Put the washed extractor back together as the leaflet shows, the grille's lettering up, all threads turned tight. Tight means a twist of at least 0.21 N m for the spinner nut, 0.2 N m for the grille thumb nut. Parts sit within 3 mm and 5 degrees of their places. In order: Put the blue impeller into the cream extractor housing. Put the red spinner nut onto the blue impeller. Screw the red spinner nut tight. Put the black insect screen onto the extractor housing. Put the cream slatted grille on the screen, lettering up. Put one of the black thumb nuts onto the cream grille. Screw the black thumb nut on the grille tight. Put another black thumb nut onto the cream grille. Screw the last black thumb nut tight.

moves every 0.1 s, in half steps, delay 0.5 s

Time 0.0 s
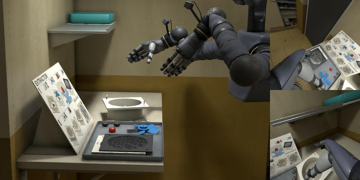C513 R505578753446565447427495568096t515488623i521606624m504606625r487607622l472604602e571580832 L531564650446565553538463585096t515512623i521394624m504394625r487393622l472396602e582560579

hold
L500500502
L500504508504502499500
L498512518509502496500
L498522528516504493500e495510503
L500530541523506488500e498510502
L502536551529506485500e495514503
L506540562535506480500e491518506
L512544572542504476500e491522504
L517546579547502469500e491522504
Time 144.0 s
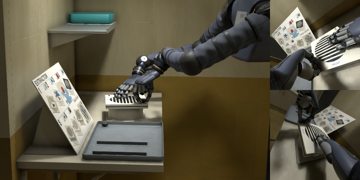C513 R499632771498598480446482418031t556604574i527644597m505657598r483647594l460623585e584574822 L510619730500600500597500525017t515469624i524439625m506436626r489457556l478458551e552567657

Rm498491510r499492509 L504502499502600498500
Rr499494507 L502502498502586498500
Rm498490510r499494507 L502502498500576498500
Rm498490510r499494507 L502500498500570498500
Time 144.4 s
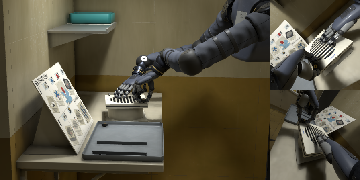C513 R499632771498598480446482418031t556604574i527643597m505656598r482647594l460623585e584574822 L510619730500600499596500473017t516469624i524439625m506436626r489457556l478458551e549561642

Rm498490511r499493507 L502502498500568498500
Rr499493507 L500502498502568500500
Rm498490511r499493507 L501502496500570500500
L500500498500576498500
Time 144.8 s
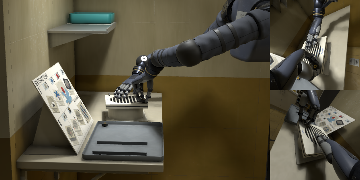C513 R498631771497598480446482418030t556604574i527643597m505655600r482646596l460623585e584574822 L511619730500600500557500418016t515469624i524439625m506436626r489457556l478458551e546552635

Rr499494507 L500500498500580498500
Rm498489511 L502500498500578498500
L502500498500570498500
L502500498500548498500
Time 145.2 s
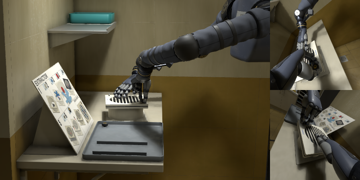C513 R498631771497598480446481418030t556604574i527643597m504655601r482645597l460623585e584574822 L511619730500600500510500401016t515469624i524439625m506436626r489457556l478458551e545552639

Rm498489511
hold
L500500498498500500500
Rr499494506 L498500500500500500500
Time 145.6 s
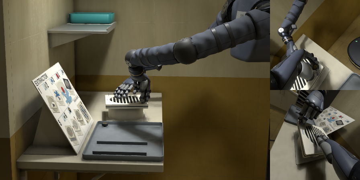C513 R498631771497598480446481418030t556604574i527643597m504654601r482645597l460623585e584574822 L511619730500600500456500410016t514469624i524440625m506436626r489457556l478458551e546554653

Rm498489511
hold
Rm498488511
Rr500494506
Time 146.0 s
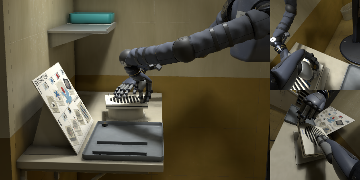C513 R498631771497598479446481418030t556604574i527643597m504654601r482645598l460623585e584574822 L511619730500600501443501418016t514470624i524441625m506437626r489457556l478458551e546554656

L498500500500500500500
hold
Rm498488512
hold
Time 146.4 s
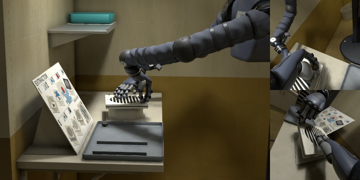C513 R498631770497598479446481418029t556604574i527643597m504653602r482644598l460623585e584574822 L511619730500600501443501418016t514470624i524441625m506437626r489457556l478458551e546554656

L498500500498498500500t502490498i499504499m500506498
Rr499495505 L500500500498494500500t500498500i500501500m500501500
L500500500498486500500t500501500i500499500m500499500
L500496498498472500500t500502500i500497500m500497500
L498494500498454500500t501503500i500496500m500496500
Rr500495506 L496494501500432500500t501506499i500492500m500494499r500501501l500501501
L496498501500420500500t501506500i500491500m500493499r500501502l500500503e500486427
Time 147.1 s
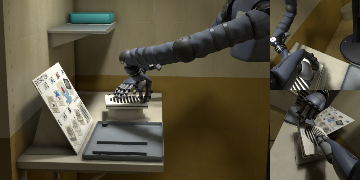C513 R498631771497598479446481418030t556604574i527643597m504654602r482644598l460623585e584574822 L511619730500600500444500417017t514471624i524440625m506437626r489457556l478458551e546554655

L498500500500422500500m500495500r500502506l500501504
Rr500495505 L500500502502430498500i500496500m500498500r500501504l501502506
L500502502502432498500r500501507e502490472
L498502502500432500500i500499501l501501502
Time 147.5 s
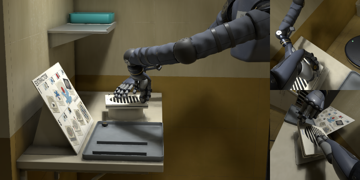C513 R498631770497598480446481418030t556604574i527643597m504654601r482645597l460623585e584574822 L511617730500600499474499403025t514474624i524436625m506432626r489457556l478458551e546555645

L497500504500432500500r501501503l501500502
L497500504500426500500r500500502
L495502503500416500500
L495502503500410500500r500500501l500501501
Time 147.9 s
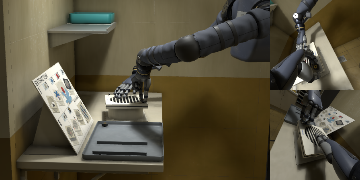C513 R498631771497598480446481418030t556604574i527643597m504654602r482645598l460623585e584574822 L511617729500600500528499404036t515479624i524429625m506427625r490459562l478460557e546551635

Rm499487513 L495500503500408500500
Rr500496505 L495502503500408500500
L498504502498408500500e509530575
L498506502498418500500
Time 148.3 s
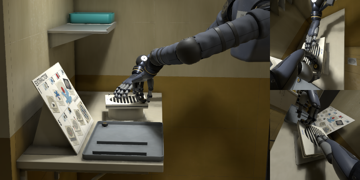C513 R498631770497598480446481418030t556604574i527643597m504654602r482645598l460623585e584574822 L511617730501600500574500432036t515479624i524428626m506427625r490459566l479460559e547555636

L498508502498434500500
Rr500495505 L498510500498458500500
L500506500498482500500
L498502500
